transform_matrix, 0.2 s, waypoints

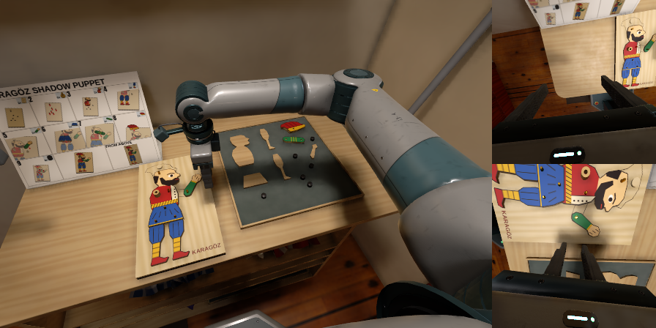R 552 -26 73, 0 0 -100, 99 -11 0, 36. L 529 410 296, 0 0 -100, 0 -100 0, 128. Base. Head -16 49. Camera 131 -20 602, 63 -18 -75, -28 -96 0
right matrix: 0.115 0.993 0.002 0.552 0.993 -0.115 0.004 -0.026 0.004 0.002 -1.000 0.073; gripper: 0.036
left matrix: 1.000 0.000 -0.002 0.529 0.000 -1.000 0.000 0.410 -0.002 0.000 -1.000 0.296; gripper: 0.128
base: 0.000 0.000 0.000
head: -0.279 0.849

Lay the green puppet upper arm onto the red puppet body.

right matrix: 0.157 0.988 0.001 0.579 0.988 -0.157 0.003 -0.095 0.003 0.001 -1.000 0.073
left matrix: 1.000 0.000 -0.002 0.529 0.000 -1.000 0.000 0.410 -0.002 0.000 -1.000 0.295
